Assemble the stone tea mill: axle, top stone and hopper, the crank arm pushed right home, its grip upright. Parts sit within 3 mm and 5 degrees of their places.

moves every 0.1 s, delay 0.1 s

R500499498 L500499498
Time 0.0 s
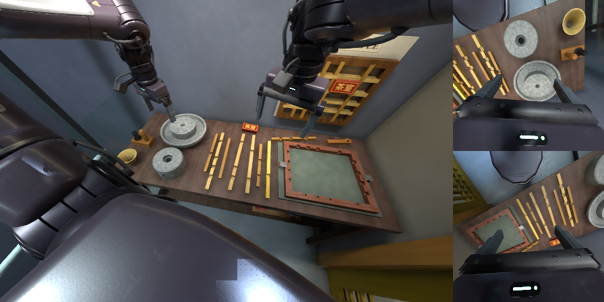C553 R534568323500600500416500554110e553484240 L439593364500600500416500554110e406505299 E533552

E490500
E464500
E432500
E406501
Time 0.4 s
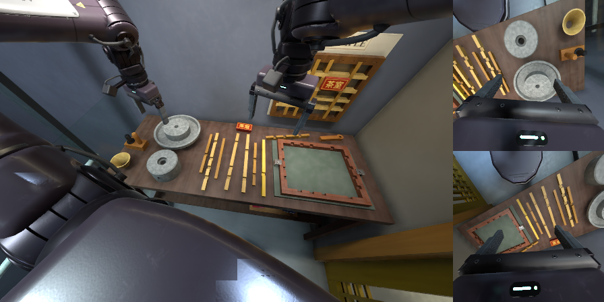C553 R527568325500600500412500547110e552484244 L428593359500600500412500547110e401505291 E528552

E397501
R501500499 L501499499 E408501
E437500
hold
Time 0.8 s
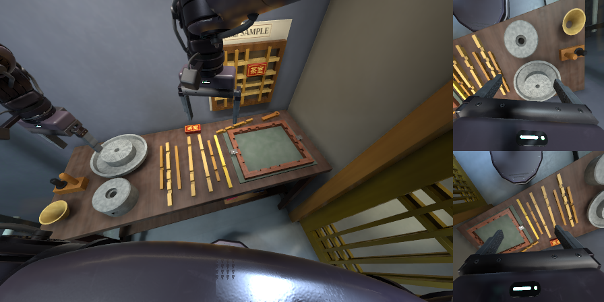C553 R487568328500600500400500507110e542484264 L383593319500600500400500508110e385505246 E504553

hold
hold
hold
hold
hold
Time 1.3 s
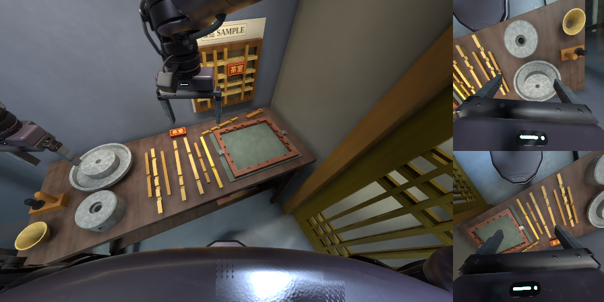C553 R479569327500600500400500500110e540484267 L377593310500600500400500500110e384505237 E500553

hold
B503499506
B510496519
B518493536
B525491550
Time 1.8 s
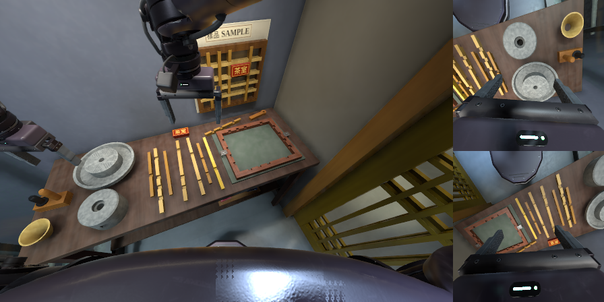C553 R480568327500600500400500500110e540484267 L377593311500600500400500500110e384505239 E500553

B530489560
B534488566
B535487569
B534488568
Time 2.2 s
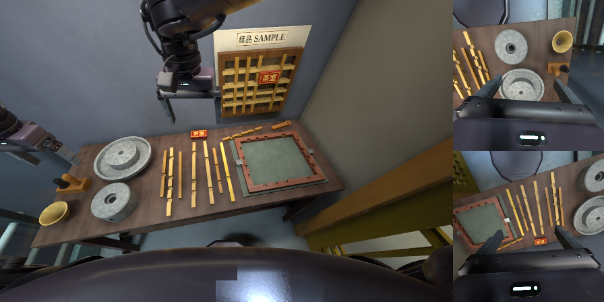C553 R479569327500600500400500500110e540484264 L377593310500600500400500500110e384505239 E500553

B531489562
B526491553
B520493540
B513495526
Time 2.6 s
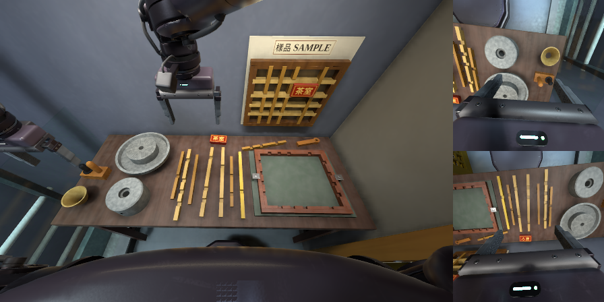C553 R479569327500600500400500500110e540484265 L377593310500600500400500500110e384505237 E500553

hold
hold
hold
hold
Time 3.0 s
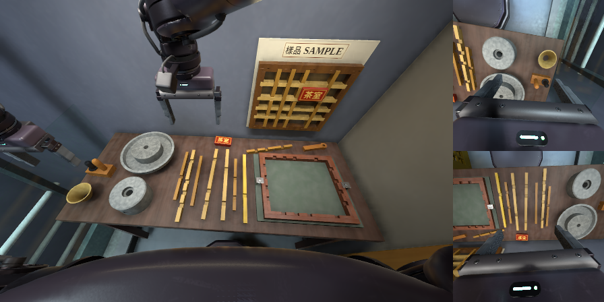C553 R479568327500600500400500500110e540484267 L377593310500600500400500500110e384505236 E500553

hold
hold
hold
hold
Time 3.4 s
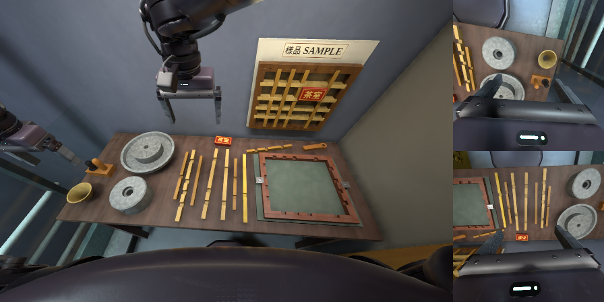C553 R480569327500600500400500500110e540484267 L377593310500600500400500500110e384505237 E500553

hold
R507502499500500500460
R515505501500501500460
R526509503500502500460
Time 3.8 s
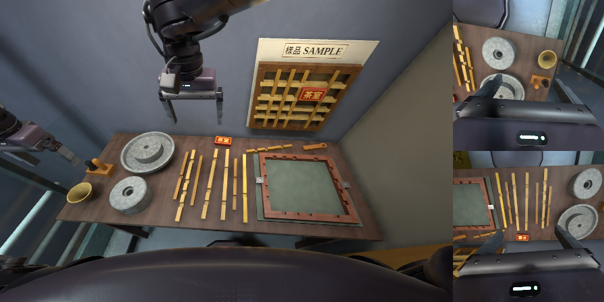C553 R481569327501600500400501500110e540484267 L377593310500600500400500500110e385505237 E500553

R536513504501504501500
R548518505501508501500
R556520506502512501460
R554520506502516501469e536503509 L501499499
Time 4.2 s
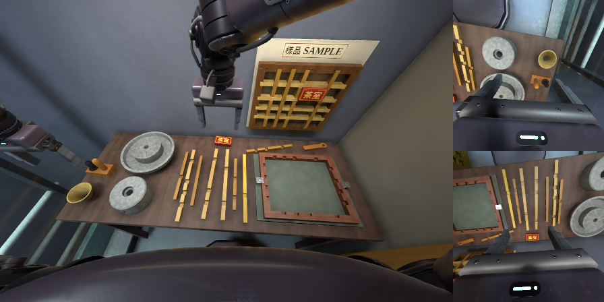C553 R499576329499600501400499509074e550483267 L377593310500600500400500500110e384505237 E500553

R549518506502518501500e541509517
R545518506502518501500e544514519
R544517505502517501500e545519517
R544516505501517502500e545523515
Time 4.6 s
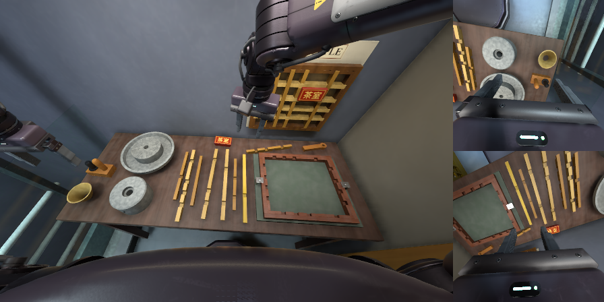C553 R519585333498600504406496535051e568486272 L377593310500600500400500500110e384505237 E500553

R544516505501518502500e545526513
R544517505502518502500e544528510
R543517505502518502500e541529505
R543516505501518502500e539532502
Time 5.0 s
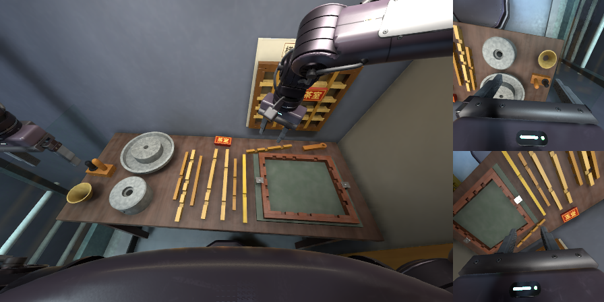C553 R538592335495600507419492559051e589497277 L377593310500600500400500500110e384505237 E500553

R543516505501518502500e537533499
R544516505501518502500e535533495
R544517505501517502500e530528491
R543517505501517503500e524522488
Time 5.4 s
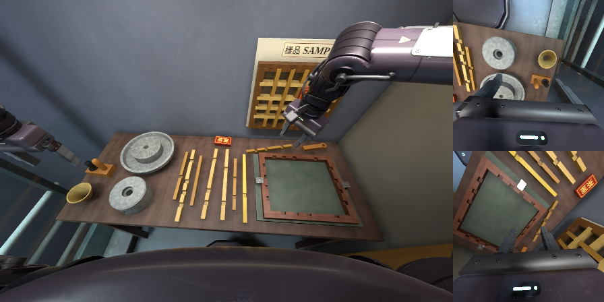C553 R557600338494599510439489578051e606511275 L376593310500600500400500500110e384505237 E500553

R543516505501518503500e522522487
R543516505501518503500e521526488
R543516505501518503500
R543517505501517503500e516523487
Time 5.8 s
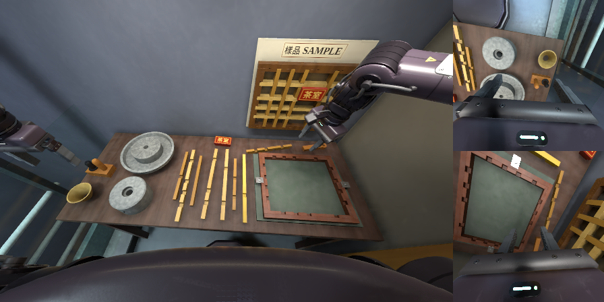C553 R576607340492599513463485592051e617522269 L376593310500600500400500500110e384505237 E500553

R543517506501517503500e514524488
R542516507501518503500e511521490
R540516507501518504500e508519493
R538518510501517504500e505515497
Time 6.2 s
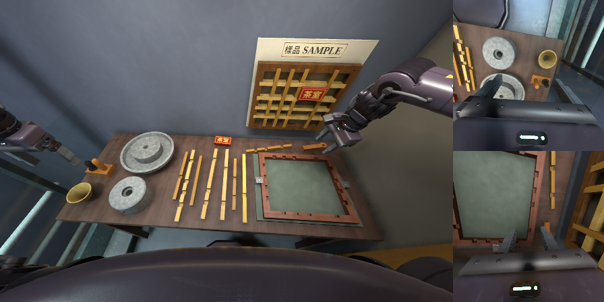C553 R595615344491598516490483598051e623532263 L376593310500600500400500500110e384505237 E500553

R537521514500517504500e501514505
R537527522500515503500e496512515
R536533529501512503500
R527532534501508501500
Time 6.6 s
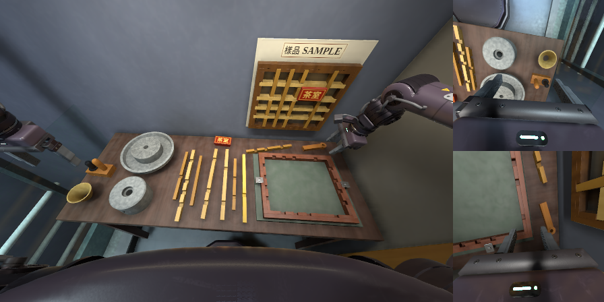C553 R611626352489598518514483598051e624539265 L376593310500600500400500500110e383505237 E500553

R517528534
R507521528501500500500
R502513518
R500505508
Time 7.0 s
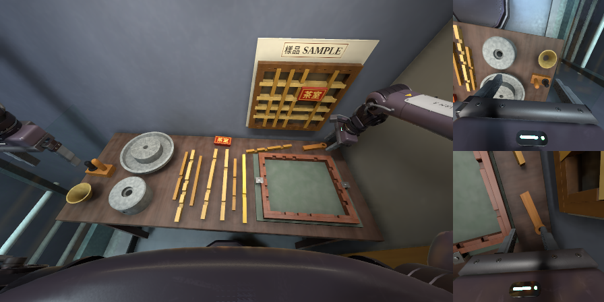C553 R618638364489598519519483597051e617543279 L376593310500600500400500500110e383505237 E500553

R499500502
hold
hold
hold
hold
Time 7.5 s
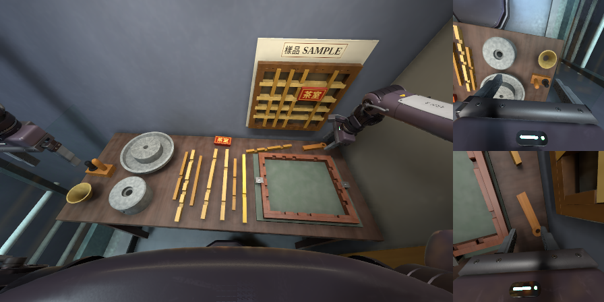C553 R618638366489597520519483597051e615544282 L376593310500600500400500500110e383505237 E500553

hold
R500498498
hold
R500499498
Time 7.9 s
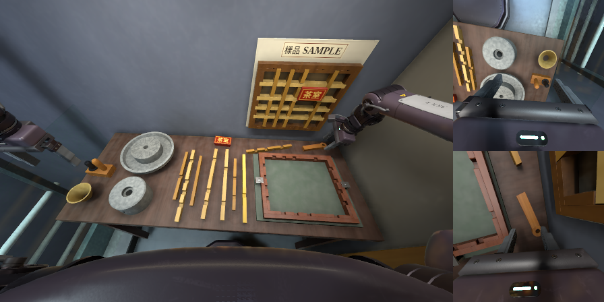C553 R618638366489597520519482597051e615544282 L376593310500600500400500500110e383505237 E500553

hold
hold
R499508504
R499517509
R498523510
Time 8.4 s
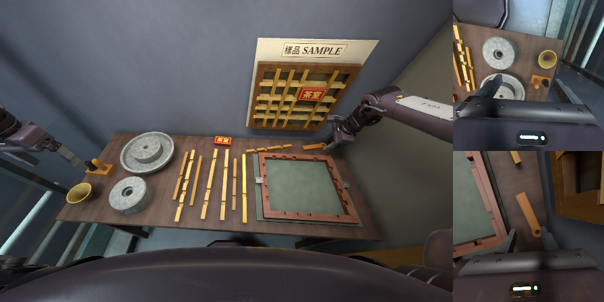C553 R618641367489597520519483597051e614544283 L376593310500600500400500500110e384505237 E500553

R498524509
R498519505
R498513502
R499506500
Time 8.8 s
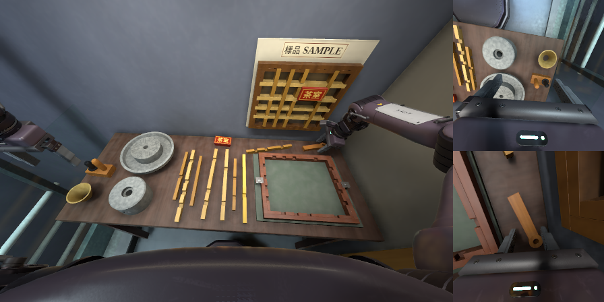C553 R617650371489597519519483597051e609550288 L376593310500600500400500500110e384505237 E500553

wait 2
R500499499500500500460
R500500499500500500460
R500500498500500500460
R500499498500500500460
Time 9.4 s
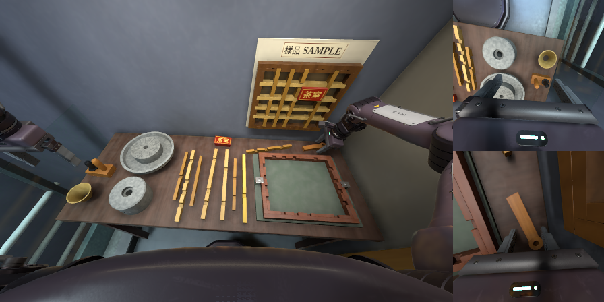C553 R617651371489597520519483597047e608552289 L376593310500600500400500500110e384505237 E500553

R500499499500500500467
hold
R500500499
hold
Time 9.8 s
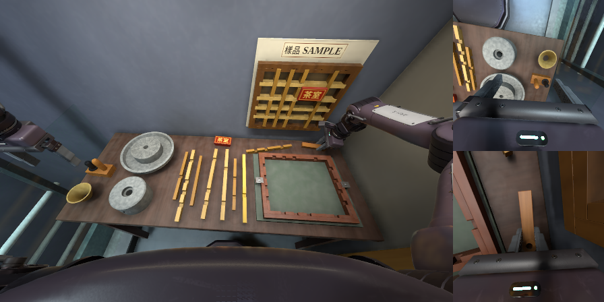C553 R617651371489597520519483597023e608552289 L376593310500600500400500500110e384505237 E500553

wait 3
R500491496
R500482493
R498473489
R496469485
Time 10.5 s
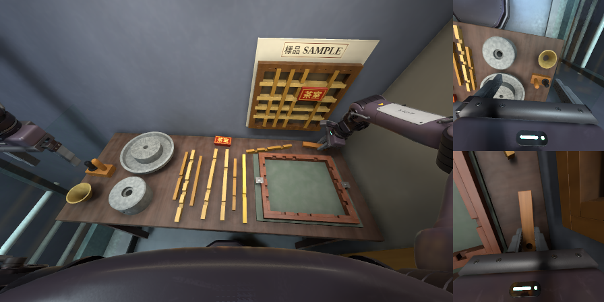C553 R617648370489597520519483597023e611549287 L376593310500600500400500500110e383505237 E500553

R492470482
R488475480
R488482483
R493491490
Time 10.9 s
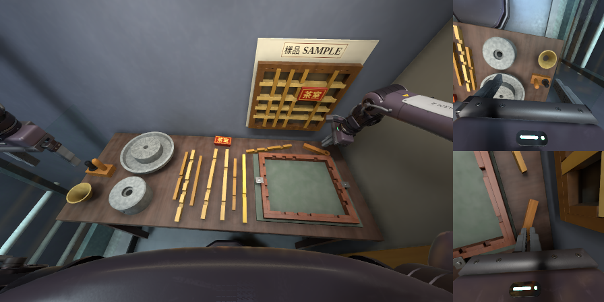C553 R614636363489597520519482597000e618542278 L376593310500600500400500500110e384505237 E500553

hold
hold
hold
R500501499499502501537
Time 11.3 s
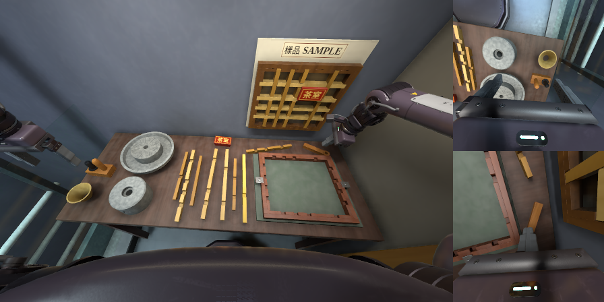C553 R612633361489597520519483597000e619541275 L376593310500600500400500500110e384505237 E500553

R500503500498504503500
R499506502497506505500
R500508503497508507500
R500510503496509508500
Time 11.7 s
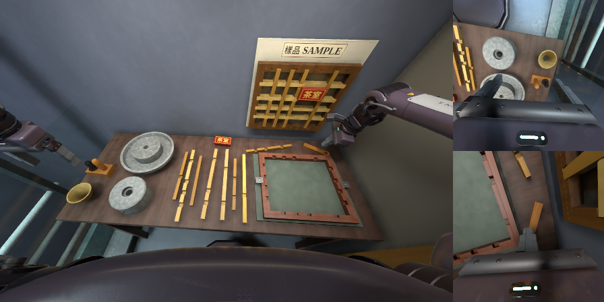C553 R612635361486597518525486596003e618542278 L376593310500600500400500500110e384505237 E500553

R500511503496510509500
R499509503497509509500
R500507502498507507500
R500505502499506505500
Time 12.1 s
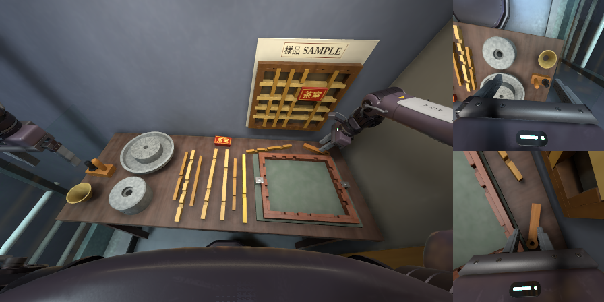C553 R612640363475596515539496592037e615547282 L376593310500600500400500500110e383505237 E500553

R499504501499504504500
hold
R500500499
hold
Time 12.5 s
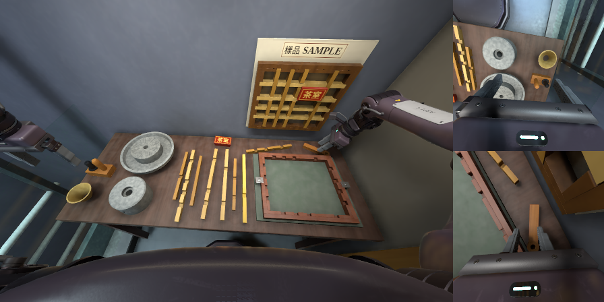C553 R612642364470594514545500589037e613549284 L376593310500600500400500500110e383505237 E500553

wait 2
R502506503
R503514506
R502518506
R502517504501501499500
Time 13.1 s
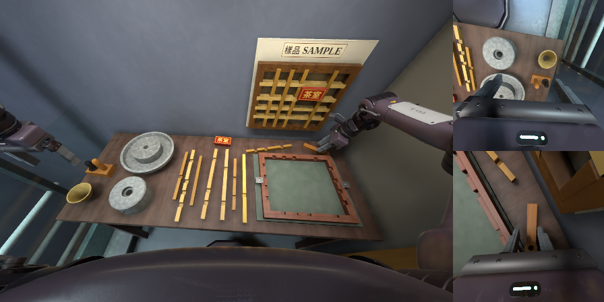C553 R612645365471594514545500589037e611551287 L376593310500600500400500500110e383505237 E500553

R501514501
R501511498500500500500
R500505499
hold
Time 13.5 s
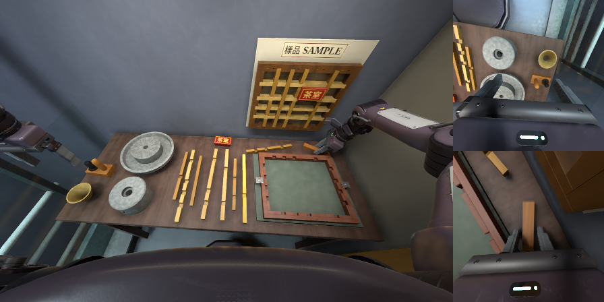C553 R613652367471595515545500589037e609555289 L376593310500600500400500500110e383505237 E500553

R500499499
R500499498500500500463
hold
hold
R500499499
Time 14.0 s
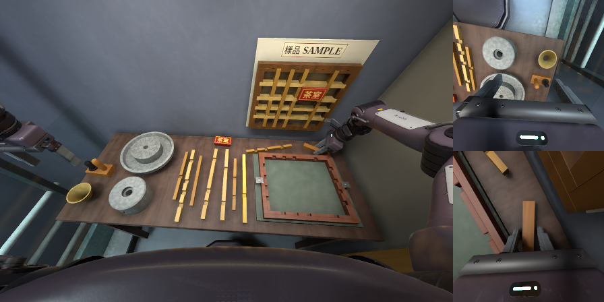C553 R613652367471595515545500589037e608555289 L376593310500600500400500500110e383505237 E500553

hold
hold
hold
hold
R500490498
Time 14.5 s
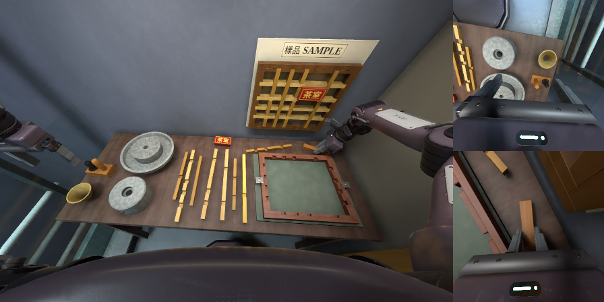C553 R613652367471595515545500589023e608555289 L376593310500600500400500500110e383505237 E500553

R500481497
R497474495
R493472491
R488474487
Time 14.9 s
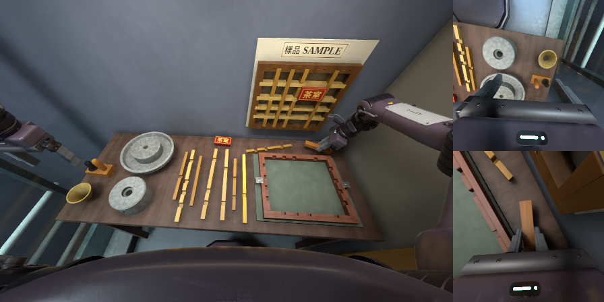C553 R612644365471595515545500589023e611551286 L376593310500600500400500500110e383505237 E500553

R483478484
R484483485
R488488489
R494494494
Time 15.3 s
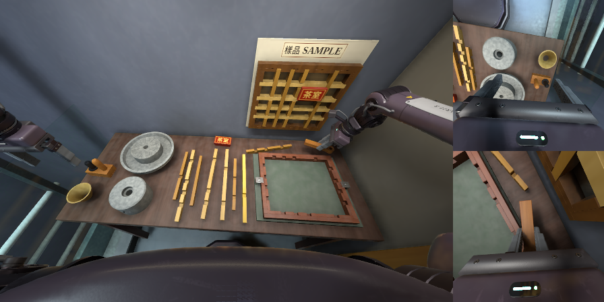C553 R606636360471595515545500589023e618546278 L376593310500600500400500500110e383505237 E500553

hold
hold
hold
R500499499
hold
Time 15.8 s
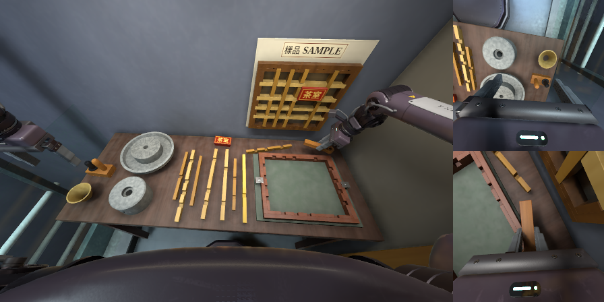C553 R605635359471595515545500589023e619545276 L376593310500600500400500500110e383505237 E500553

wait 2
L500500499501500499500
L499500498501500498500
L498501498502501497500
L498502498503501496500e494509495
